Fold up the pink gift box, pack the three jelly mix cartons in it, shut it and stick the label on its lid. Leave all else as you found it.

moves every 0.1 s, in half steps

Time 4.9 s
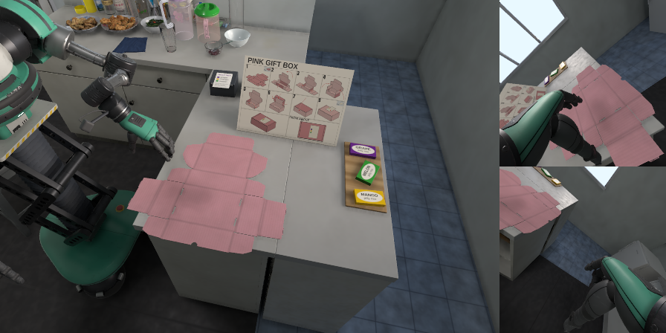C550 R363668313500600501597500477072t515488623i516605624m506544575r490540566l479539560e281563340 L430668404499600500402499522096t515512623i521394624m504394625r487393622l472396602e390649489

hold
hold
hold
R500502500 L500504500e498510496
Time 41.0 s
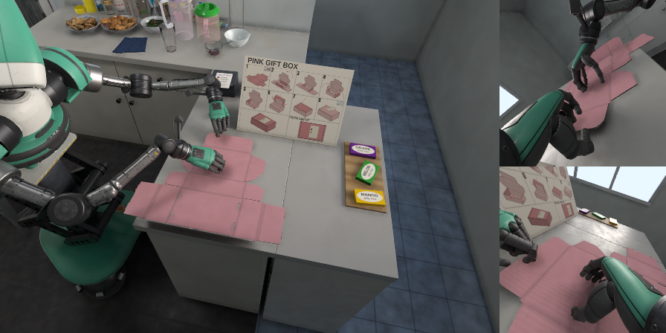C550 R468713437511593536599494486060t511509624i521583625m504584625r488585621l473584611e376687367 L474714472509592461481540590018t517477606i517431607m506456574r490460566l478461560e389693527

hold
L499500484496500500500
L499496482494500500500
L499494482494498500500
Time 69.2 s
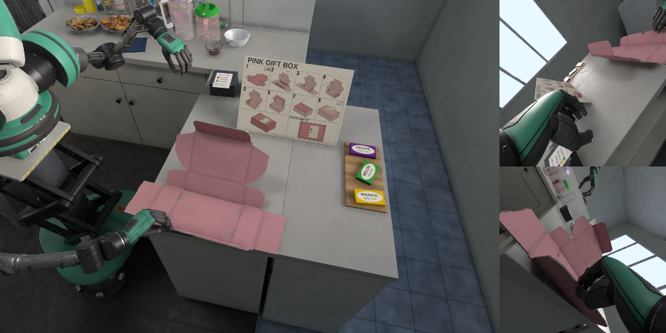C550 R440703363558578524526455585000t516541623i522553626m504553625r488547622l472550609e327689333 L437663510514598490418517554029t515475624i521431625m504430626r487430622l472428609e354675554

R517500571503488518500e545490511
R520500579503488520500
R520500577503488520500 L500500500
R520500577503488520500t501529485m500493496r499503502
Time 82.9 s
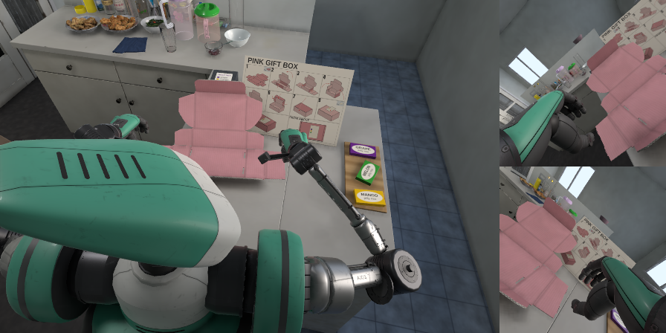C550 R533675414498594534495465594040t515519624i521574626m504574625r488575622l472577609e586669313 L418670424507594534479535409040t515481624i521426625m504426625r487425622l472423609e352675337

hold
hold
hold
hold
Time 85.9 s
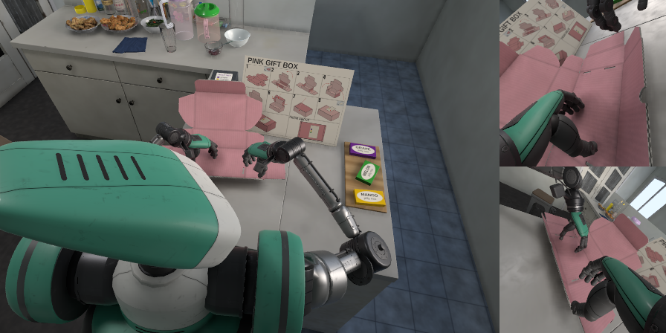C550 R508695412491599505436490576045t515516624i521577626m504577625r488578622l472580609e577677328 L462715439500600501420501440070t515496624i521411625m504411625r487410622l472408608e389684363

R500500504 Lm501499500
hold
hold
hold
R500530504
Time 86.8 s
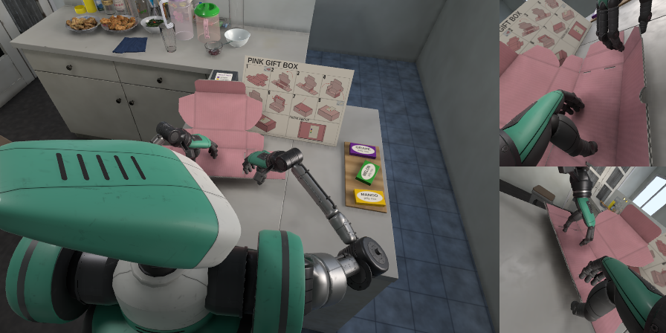C550 R509709413490599505436490576046t515516624i521577626m504577625r488578622l472580609e575681325 L462715439500600501420501440070t515496625i521411625m504411625r487410622l472408608e389684364

R496486554492496501500t500504500i500497500m500497500r500497500l500498500
R485466563490494501500t500501500i500495500m500495500r500495500l500496500
R474468560490492501500i500494500r500495500l500493500
R459478547492492501500i500494500m500495500r500495500l501496500
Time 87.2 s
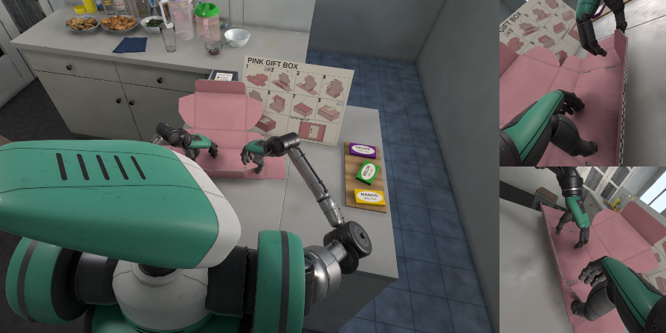C550 R506704425490599498432495573042t515516624i521572626m504573625r488573622l472576609e567680339 L462714439500600501420501440070t515496625i521411625m504411625r487410622l472408608e389684363

R446488534496492502500t500501500i500494500m500495500r500495500l501495500 Lm500498500
R437500519494490502500t501501500i500495500m500495500r500495500l500495500
R436512505490488503500t501502500i500499500m499500500r500494500l500495500
R441524490486486503500t502510499i500497499m500500499l500495500
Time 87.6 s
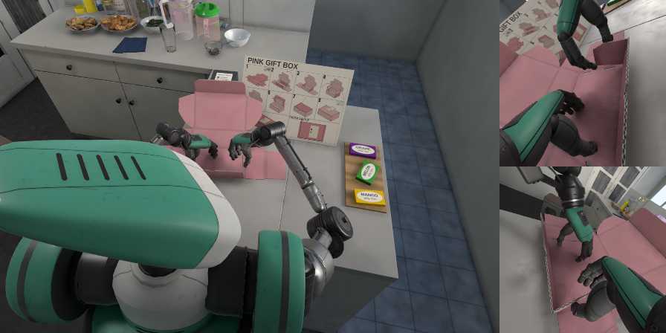C550 R493704429489599491427498568037t514515624i521567626m504568625r488567622l472569609e557679348 L462715439500600501420501440070t515496625i521411625m504411625r487410622l472408608e389684364

R450530480486484505500t503522496i499492497m500497498 Lt502499499
R458532473486482507500t504533491i499484495m500492497r500501500l500499500
R470530474490484505500t504529491i499485495m500491498l500501500
R502498502502502500500t502518494i500491497m500492499 Lm499498501
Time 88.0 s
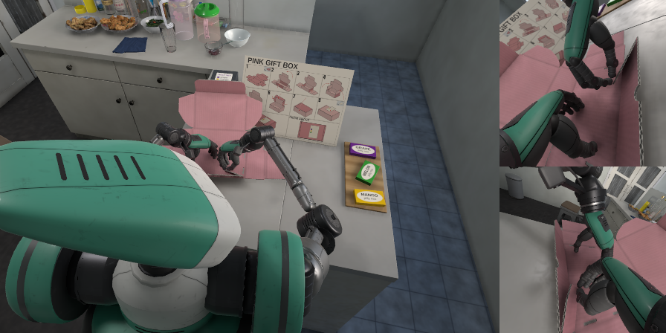C550 R484710423487597480419501558000t517544618i520554621m504562623r488566622l472567609e552682350 L462715439501600501420501440070t515496624i521411625m504410625r487410622l472408608e389684363

R538466531512520495500t501507498i500496499m500496500 Lt502499501
R567460537518524495500t500500501i500500501m500501501l500501500
R580468522520522495500t499488505i500507502m500507502r500502500l500502500
R566462491514514495500t499481506i500512502m500510502r500503500l500503500
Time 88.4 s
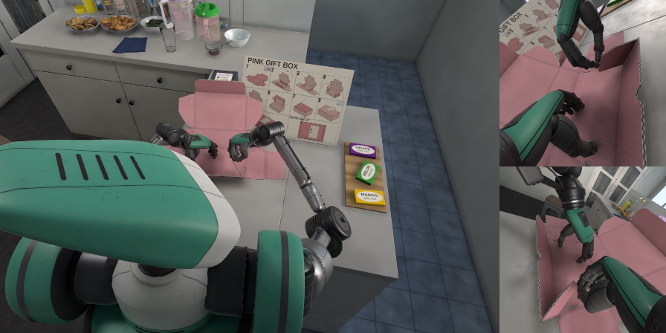C550 R496703429488599494429496570001t516543619i521558624m504560623r488567622l472568609e559679347 L462715439501600501420501440070t515496624i521411625m504411625r487410622l472408608e389684363

R543450465504508498500t499484505i500508502m500505502r499500500l500500499
R521440464502504500500t499488502i500509501m500505501r500502500l500502500
R513446483502504500500i500504501l500502500e524478494
R522472526504510500500i500502500
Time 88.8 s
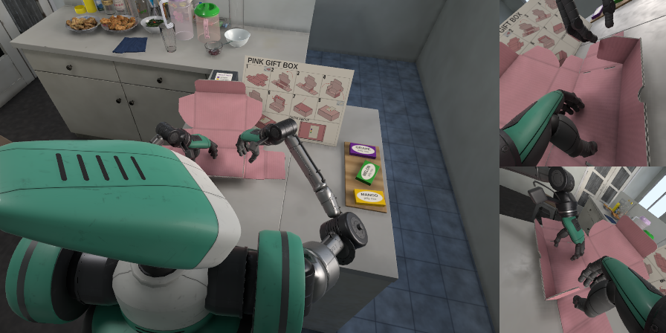C550 R503691423489599498432494573028t515525624i521570626m504568625r488569622l472571609e567676342 L462715439501600501420501440070t515496624i521411625m504410625r487410622l472408608e389684363

R535500568508516499500
R539514587510518501500
R539516591512520501500
R539516591512520501500
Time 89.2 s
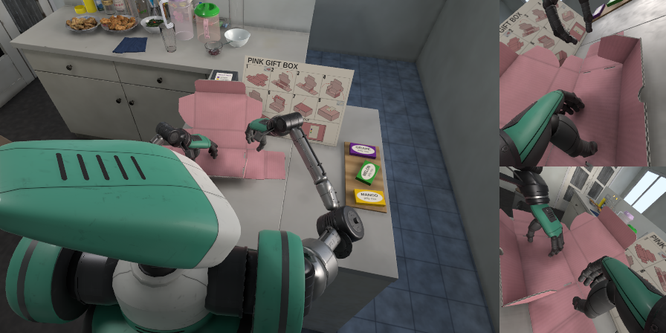C550 R510693440489599506442489581030t515524624i521570626m504569625r488570622l472572609e563675346 L462715439501600501420501440070t515496624i521411625m504411625r487410622l472408608e389684363

R539516591512520499500
R541516591512520499500
R539520587512518499500
R529534568510514499500
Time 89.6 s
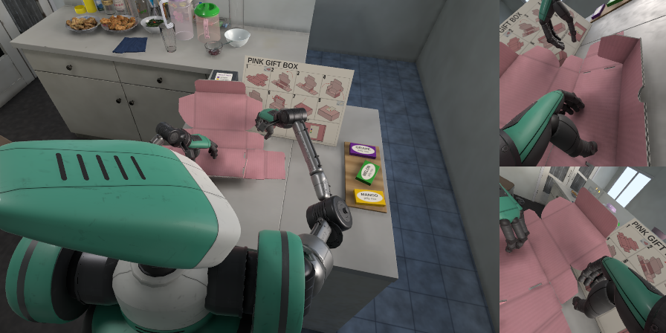C550 R519696459490598515454482587030t515524624i521570626m504569625r488570622l472572609e557673353 L462715439501600501420501440070t515496624i521411625m504411625r487410622l472408608e389684363

R519550545508510499500 Lt503499500
R510566523506506500500
R502568504 Lt503499501
R494532474502496496500 Lm500498500
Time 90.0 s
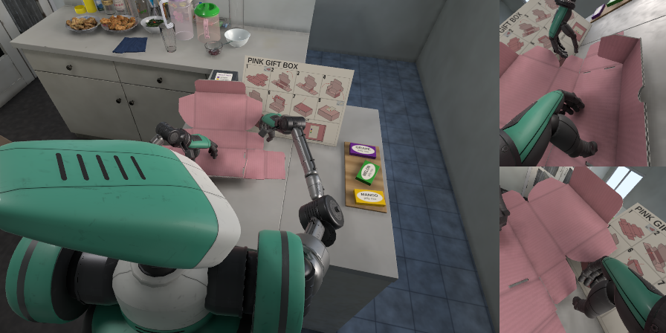C550 R521708465491598518458479588030t515524624i521570626m504569625r488570622l472572609e553676354 L462715439501600501420501441070t515496624i521411625m504411625r487410622l472408608e389684363

R488486451500490494500
R477466440500486494500
R465470440500484494500
R448482448498494494500i501499500e519504483 Lt501498500i500502500m500501500
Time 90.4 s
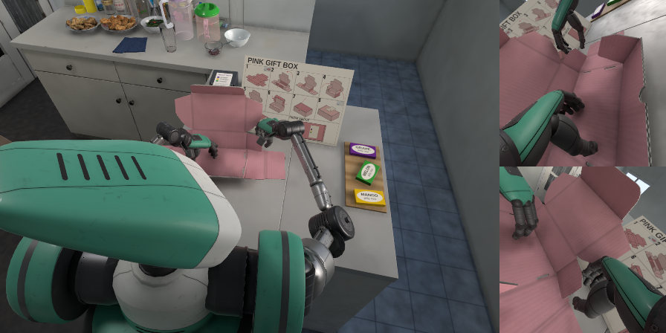C550 R517704453494598519449481584030t515524624i520570626m504569625r488570622l472572609e560678347 L462715439500600501420501440070t515496625i521411625m504410625r487410622l472408608e389684364

R437494461498508496500 Lt500494500i500504500m500502500
R428506475498518500500 Lt501491500i500505500m500503500
R425516490498526502500 Lt501492500
R430526507498530502500 Lt501494500i500500501
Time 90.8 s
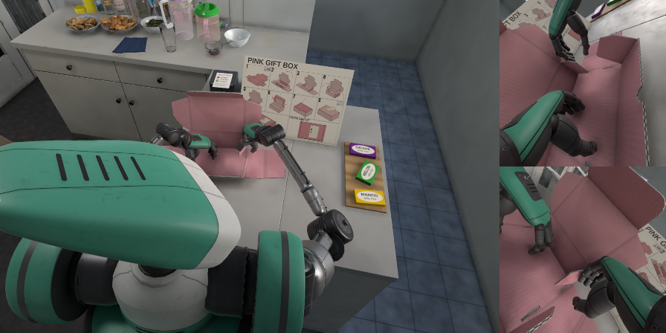C550 R503704447497598518460482590029t515524624i521568625m504569625r488570622l472572609e558681346 L462715439500600501420501440067t514495625i521415625m504411625r487410622l472408608e389684364

R437532521500532502500 Lt501495500i500498500m500501500
R448538530500534504500 Lt501497500
R460538531500532504500 Li500497500m500499500
R491510511500508500500 Lt501498500
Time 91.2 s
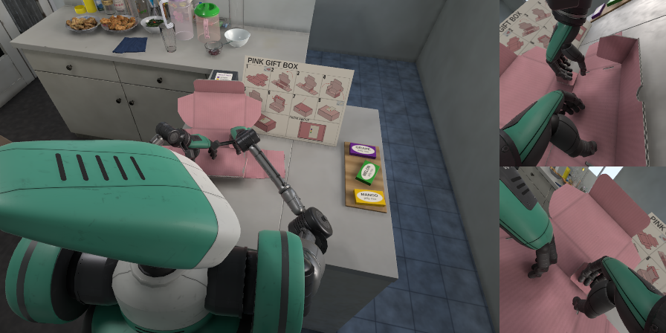C550 R492711451499598519483481597029t515524624i521568625m504569625r488570622l472572609e545685351 L462715439500600501420501440067t514495624i521414625m504412625r487410622l472408608e389684363

R519480487500482496500i500501500 Lt501498500
R542466477500470496500 Lt501499500
R551470478500468498500 Li500497500
R563476485500468498500i500501500
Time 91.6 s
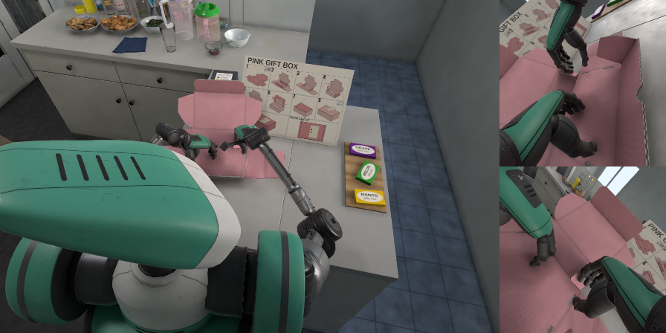C550 R499705447498598519466482592030t515524624i521569625m504569625r488570622l472572609e554683348 L462715439501600501420501440068t514496624i521414625m504412625r487410622l472408608e389684363

R570480495500470496500
R561470517500478498500
R543458539498486500500
R524446552498492500500
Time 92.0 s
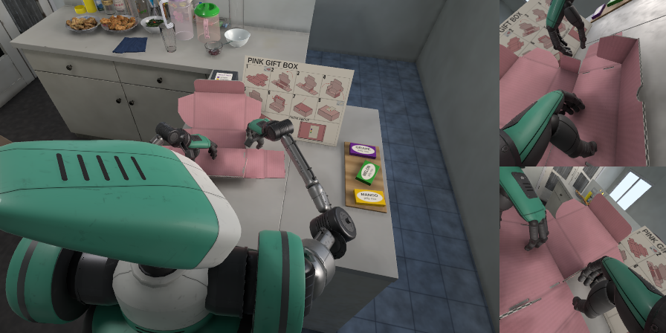C550 R511699450496598518450482585030t515524624i521570625m504569625r488570622l472572609e560677348 L462715439501600501420501440068t514496624i521414625m504412625r487410622l472408608e388684363

R512442553
R505462534
R501486512
hold
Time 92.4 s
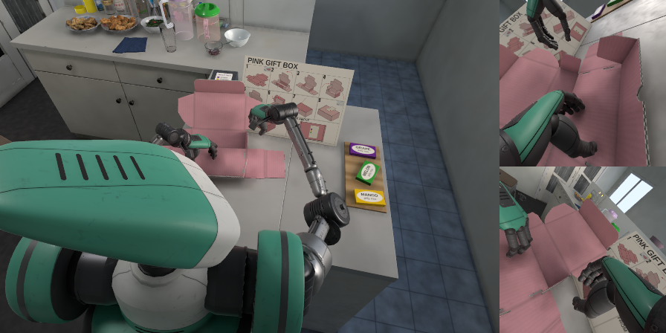C550 R512690457496598517449483584030t515524624i521570625m504569625r488570622l472572609e556672354 L462715439501600501420501440068t514496624i521414625m504411625r487410622l472408608e389684363

hold
hold
hold
R500504502
R500504504
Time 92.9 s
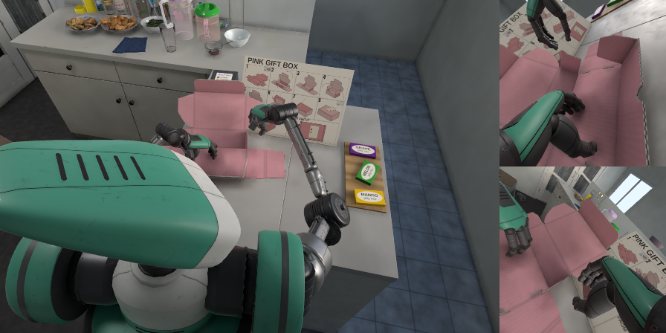C550 R512691457496598518449483584030t515524624i521570625m504569625r488570622l472572609e556672354 L462715439501600501420501440068t514496624i521414625m504412625r487410622l472408608e389684363

hold
hold
hold
R473500482496492498500t500494500i500506500m500507500r500506500l500506500 L500482500
R447500464492484497500t500488500i500511500m500512500r500511500l500512500 L500446500
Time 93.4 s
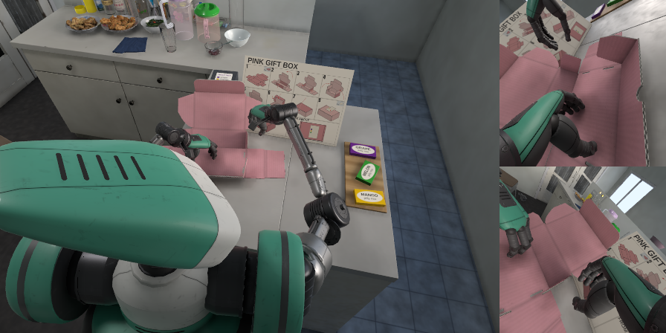C550 R510691456496599516447484583032t515523624i521571625m504570625r488571622l472573609e556672354 L462714438500600500420501440068t515495624i521412625m504411625r487410622l472408608e389683364

R435498457490480495500t500484500i500516500m500516500r500515500l500516500 L498412500t500501500
R434496455488480497500t500485500i500514500m500514500r500513500e489494509 L496402496t500496500i500502500m500503500r500502500l500503501
R434496455488480497500r500510500e489492509 L489418489t500494500i500508500m500508500r500508500l500508501
R437502457488482497500l500503499 L479442482500498498500i500511500m500511500r500511500l500511501
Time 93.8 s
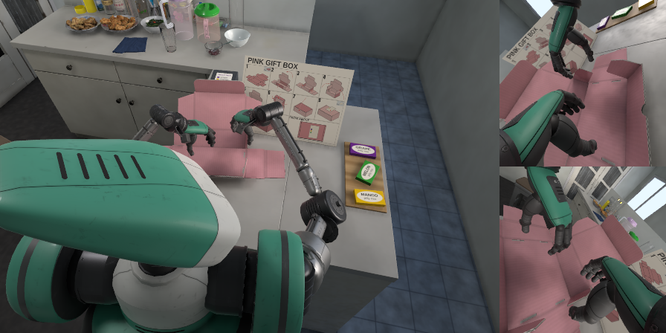C550 R496690446497600508435492576067t514506624i521588626m504588625r488588622l472589609e554671356 L461695438501600501420501440063t515492624i521414625m504414625r487413622l472412609e388677367

R441506460490482497500 L464478473500496496500t500495500i500505500m500505500r500505500l500504500
R449514464492484497500 L451502464502494494500t500496500i500504500m500504500r500505500l500503500
R464534475494490498500 L445514456502492494500t500496500i500502500l500502500
R481556487496494498500 L445516456502492494500t500499500i500501500m500501500
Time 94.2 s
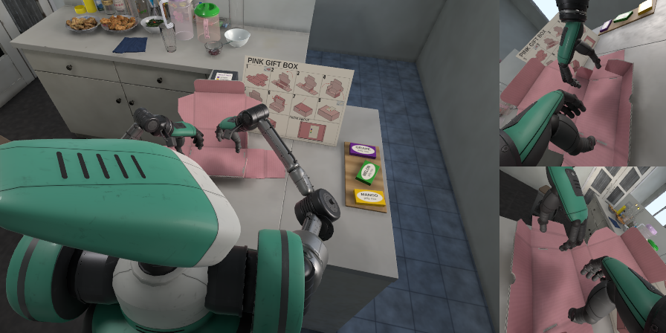C550 R486694438499600502427498568070t514504624i521589625m504589625r488590622l472591608e550673357 L452693430505600503423505437050t515486624i521422626m504422625r487421622l472419610e377680360

R494572496 L447518456500494496500t500492500i500505500m500502500
R500576500 L447516456500494496500t500499500i500501500m501500500
R502572498 L445516458500492494500t500493500i500504500m500502500e437496440
R500562498 L449516460500492494500t500502500i500498500m500500501
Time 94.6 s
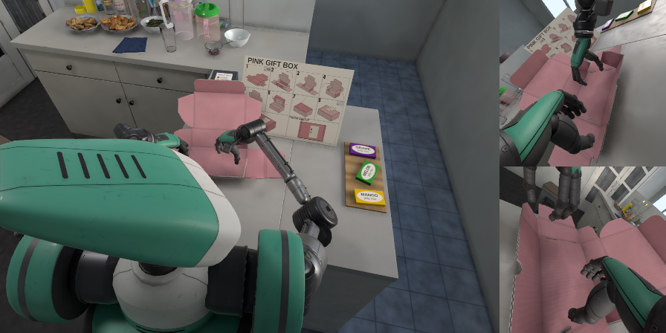C550 R485710438499600501426499567070t514504624i521589625m504589625r488590622l472591608e549679354 L440697421509600504427509433044t515482624i521424626m504423625r487422622l472420610e364682348

R500548500 L468510474m499500500
R500532500 L489504491500500500500m500499500
R502520500 L500500500
Rt501502501
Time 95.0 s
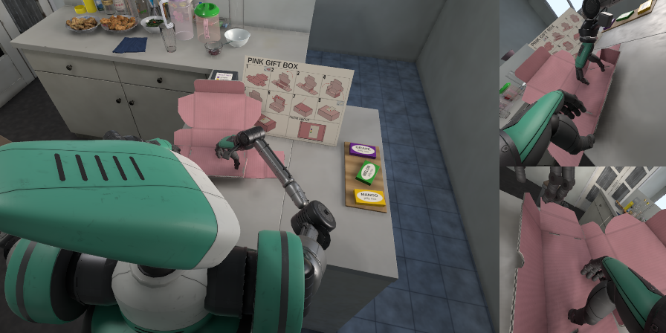C550 R484715438499600501426499568071t514503624i521589625m504589625r488590622l472591608e548681353 L436698417510599505428511431046t515484624i521423626m504422625r487422622l472420610e359681343

R504520500
Rt501503501
Rm500501500
hold
Rt501504501 L502500504
L502500506
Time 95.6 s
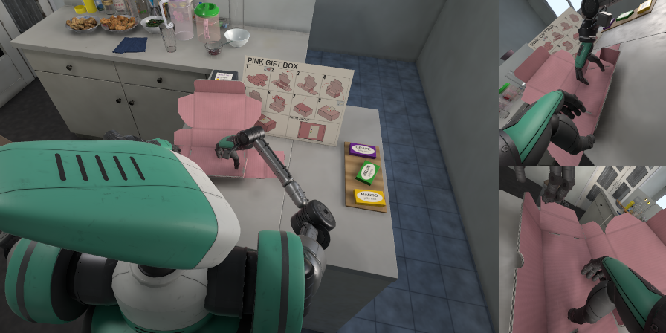C550 R484715438500600501426500567071t515503624i521589625m504589625r488590622l472591608e548680353 L436698418510599505428510431046t515484624i521423626m504422625r487422622l472420610e359681343

Rm500501501
Rt501502500m500500501
Rt501505500i500497500m500498500
Rt501510500i500495500m500497500
L500514504
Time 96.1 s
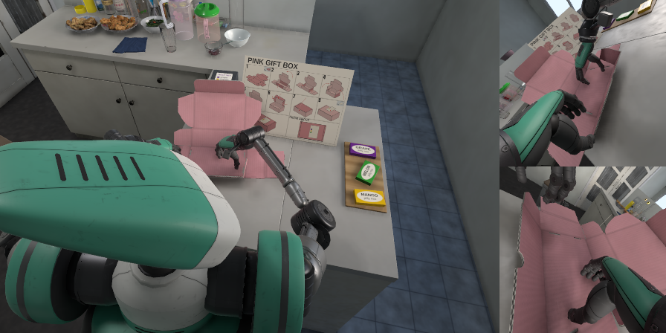C550 R484715438500600501426500567069t515503624i521587625m504589625r488590622l472591608e548680353 L436698418510599505428510431046t515484624i521423626m504422625r487422622l472420610e359681343

Rt501509500i500498500m500498500 L500538504
Rt501507500i499500500m500499500 L500556504
Rt500505500i500501500 L500562504
Rt500504500m500500501 L503540518498500500500
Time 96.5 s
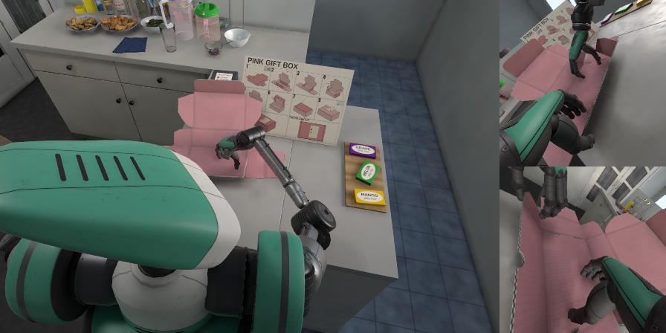C550 R485715437500600501426499567068t515504624i521586625m504588625r488590622l472591608e548680353 L436709418509599504428510431046t515484624i521423626m504422625r487422622l472420610e360683340

Ri500502500 L507502544494502500500
Rt501503500m500501500 L517474561490506499500t500495500i500505500m500505500r500506500l500503500
L527468562488508499500t499500500
Rt500503501 L540476551490508501500i500506500m500505500r500506500l500508500
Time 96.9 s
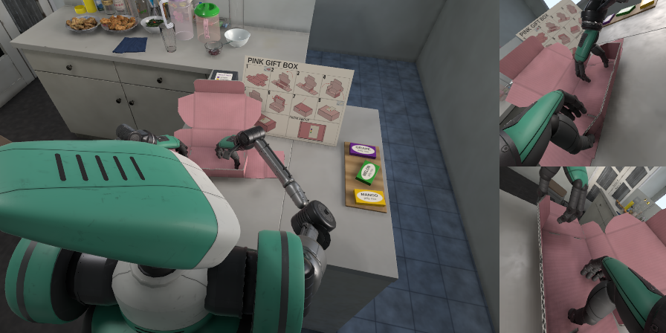C550 R485715438500600501426499567070t515503624i521588625m504588625r488590622l472591608e548681353 L440705430510599496425505434042t515484624i521427626m504427625r487427622l472423610e368683351

L553484536496508500500t500501500i500506500m500505500r500506500l500503500
Rt500502501i500501500 L562494519496508498500i500506500m500505500r500506500l500504500
L565506505492510499500t501499500i500505500m500505500l500504500
L562518491488514499500t501497500i500501500m500500499r500504500l500507500
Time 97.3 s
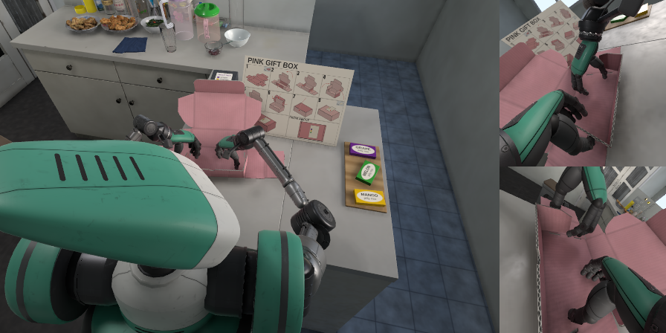C550 R484715438500600501426500568070t514503624i521588625m504588625r488590622l472591608e548680353 L453704432510599490420502440039t514487624i521434626m504432625r487434622l472429610e379682360

L553528480486516497500t502490499i500503499m500500499l500506500
L544532473486518495500t502481498i500507498m500503499r500500499l500502500
L536534465486518495500t503477496i500510497m500506499
L515516485494508498500t502482496i500509498m500507499r500499500
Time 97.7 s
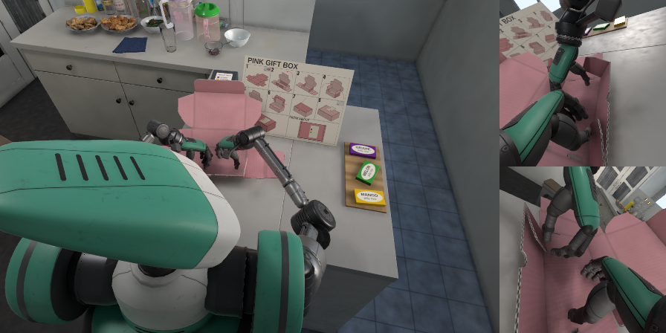C550 R484715438500600501426500568070t515503624i521588625m504588625r488590622l472591608e548680353 L462710425511597479413499450013t515467622i521442623m504436624r487434621l472433610e386684362

L482482521508488501500t502488497m500505499
L449462544518476505500t501496499i500501500
L427466542520476504500t500505502i500495501m500498501r500499500l501498500
L429468517516482503500t499513504i500489502m500494502r500497500l501497500
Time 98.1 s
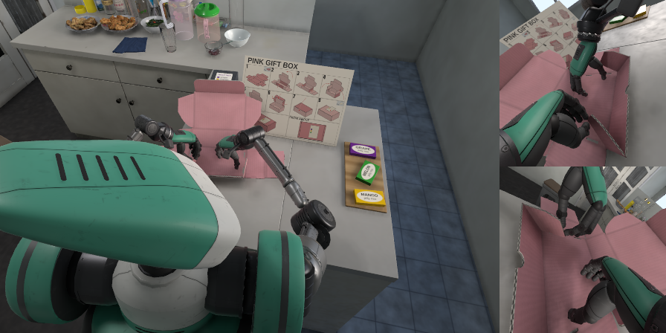C550 R484715438500600501426500568070t515503624i521588625m504588625r488590622l472591608e548680353 L451703433510599493421504438009t516463621i521440624m504438624r487434622l472431610e380682360

L445456486508488501500t499514504i500490502m500493502
L464444471t499510502i500491501m500494501r500497500l500497500
L480440473500496500500i500495501
L484458505504492500500i500498500
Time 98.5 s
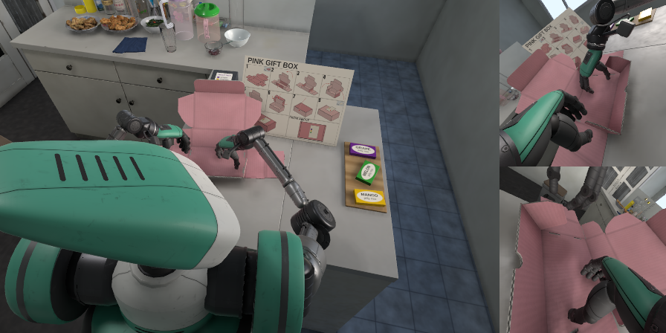C550 R484715437500600501426500568070t514503624i521588625m504588625r488590622l472591608e548680353 L443691428511599497425506434029t515475624i521430626m504431625r487430622l473428610e371680357

L480488552506486500500i500501500
L472510584508482499500
L471516594510482499500
L471518596512482499500
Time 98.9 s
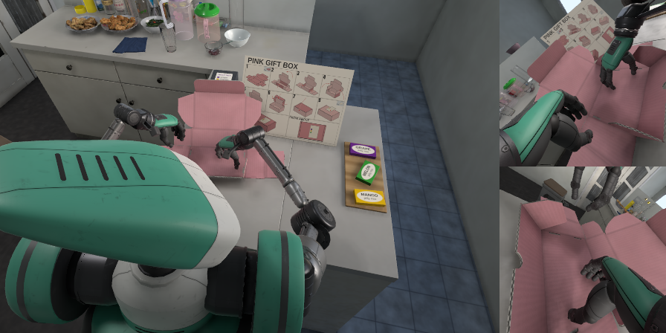C550 R484715438500600501426500568070t514503624i521588625m504588625r488590622l472591608e548680353 L437693445511599504434511426029t515475624i521431625m504431625r487430622l473428610e374678360

L473518596514482499500
L473518594514480499500
L473518594512480499500
L476528582510484499500
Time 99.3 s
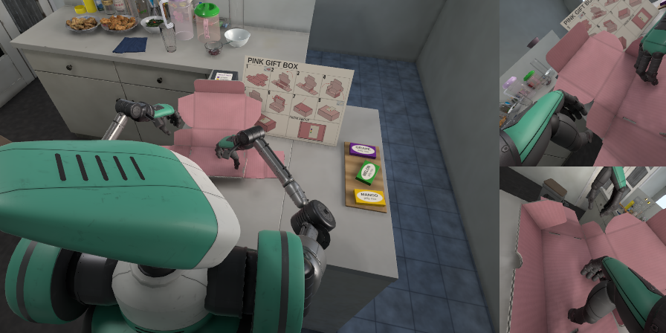C550 R484715438500600501426500568070t514503624i521588625m504588625r488590622l472591608e548680353 L431697465511598514445518418029t515475624i521431625m504431625r487430622l473428610e380676365

L482544559508488499500
L491560535506492500500
L497572516
L501552492502502502500
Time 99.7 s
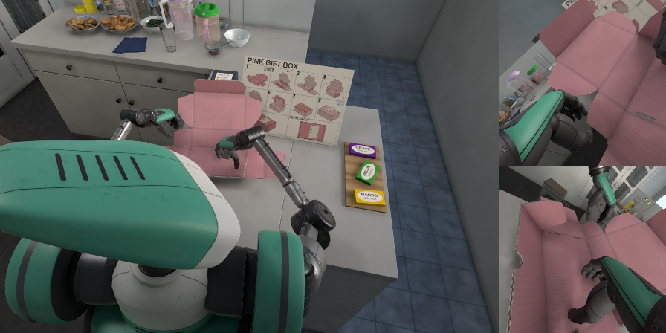C550 R484715438500600501426500568070t515503624i521588625m504588625r488590622l472591608e548680353 L429709471511598517448520417029t515475624i521431625m504431625r487430622l473428610e385678366

L505506462502508504500
L510474441500512506500e456506471
L521468436501516508500
L538478441498510506500
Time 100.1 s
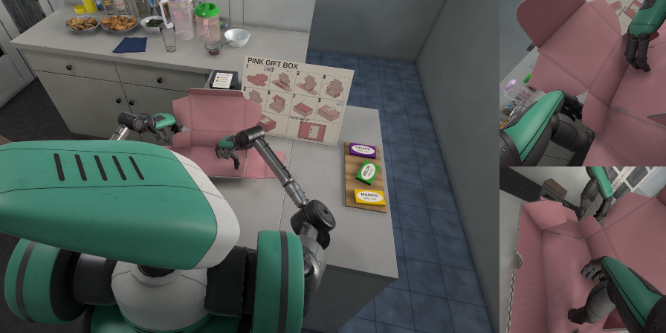C550 R484715438500600501426500568070t514503624i521588625m504588625r488590622l472591608e548680353 L432704459508598518441519422029t515475624i521430625m504431625r487430622l473428610e378680360

L552486448498498504500
R502520498500500502500 L565496461498486502500
Rt501505500 L572506477500478500500
Ri500499500 L573520491500472498500i501500500
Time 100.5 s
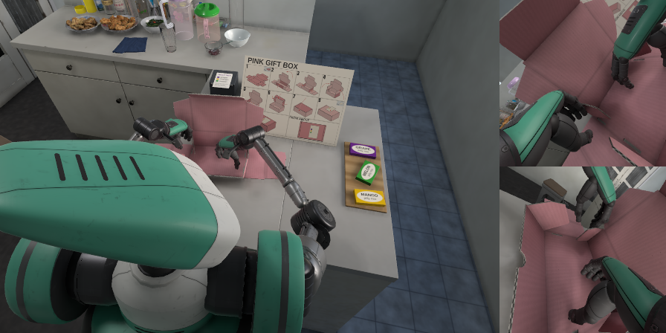C550 R484715438500600501426500568071t513503624i521589625m504589625r488590622l472591608e548680353 L445704451505598518450518415029t515475624i521432625m504431625r487430622l473428610e379684359

L571528505500468496500
L560534520500466496500i501499500
Ri500499500 L550540530500464496500
Rt502503500 L528524520500480500500
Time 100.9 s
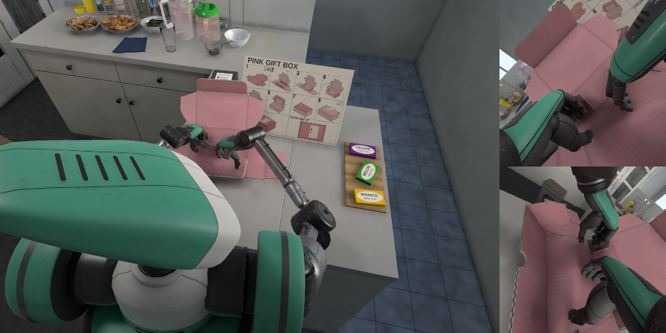C550 R485715438500600501426499568071t513503624i521589625m504589625r488590622l472591608e548680353 L457711455503598518473519406029t515475624i522432625m504431625r487430622l473428610e392688361

L490488495500510502500
R502520498 L454466481500530504500
Rt501503501 L434468481500538504500i499498501
L427472495498538504500i499499501
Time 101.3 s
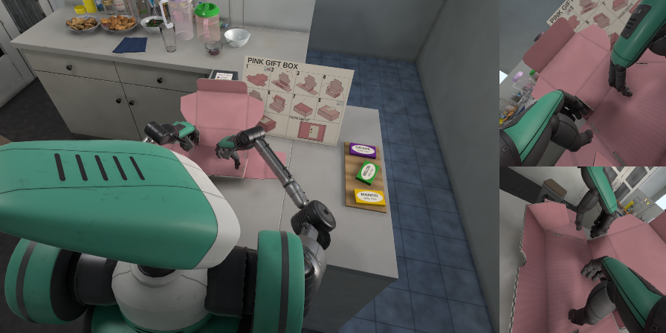C550 R485715438500600501426499568071t513503624i521588625m504589625r488590622l472591608e548680353 L447705451504598519453518414030t515475624i521430626m504431625r487430622l473428610e384686359

L425472518498534504500i499500500
L441462541498524502500
Ri500501500 L470442556500512500500
L496440552500512502500t500503501i500498500m500498500r500498500l500498500
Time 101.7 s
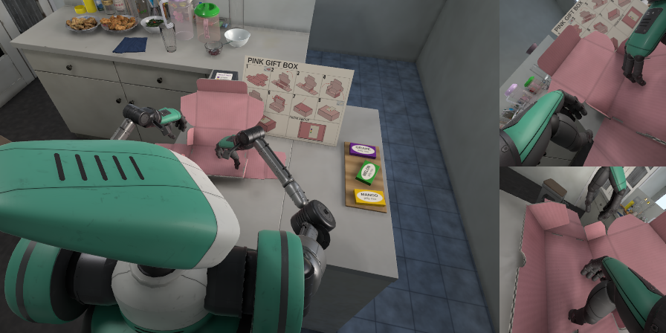C550 R484715438500600501426499568071t513503624i521588625m504589625r488590622l472591608e548680353 L437695460506598518440518422030t515475624i521431625m504431625r487430622l473428610e379678363

Rt502503500 L509458533500520504500
L511480513500528506500
L510490501503534508500
L512496497503536510500
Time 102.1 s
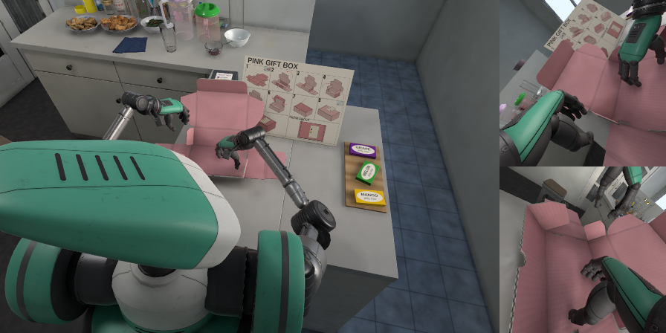C550 R485715438500600501426499568071t513503624i521589625m504589625r488590622l472591608e548680353 L440690462504598518423515437034t515478625i521429626m504429625r487428622l473426610e384672368

L512496495501536510500
L514496497501536508500
L514496497501536508500
L514496495501538508500
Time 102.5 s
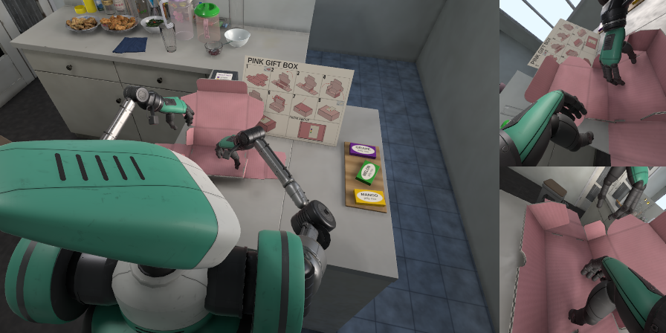C550 R485715438500600501426499568071t513503624i521589625m504589625r488590622l472591608e548680353 L442689460503598518409510461034t515478625i521429626m504429625r487428622l473426610e387669372

L512496495503538508500
L512498495503536510500
L512496497501536510500
L514496497501538508500
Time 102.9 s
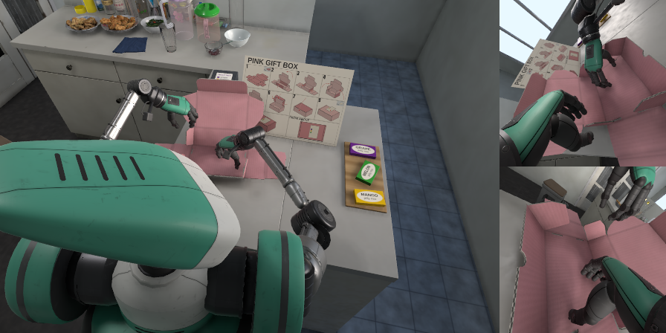C550 R485715438500600501426499568071t513503624i521589625m504589625r488590622l472591608e548680353 L445688459502598519401504488034t515478625i521429626m504429625r487428622l473426610e393664375

L512496495501538508500
L508498495501528508500
L506498500
hold
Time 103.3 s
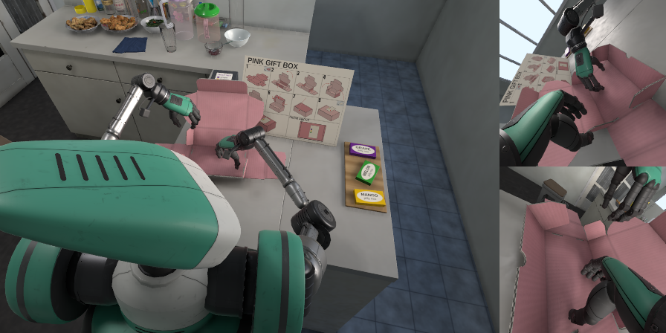C550 R485715438500600501426499568071t513503624i521589625m504589625r488590622l472591608e548680353 L446687458501598519400500504034t515478625i521429626m504429625r487428622l473426610e397659377

L500502504500500500500
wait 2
L483502493495488492500m500499500
L469502482493474486500
L458502479493468482500
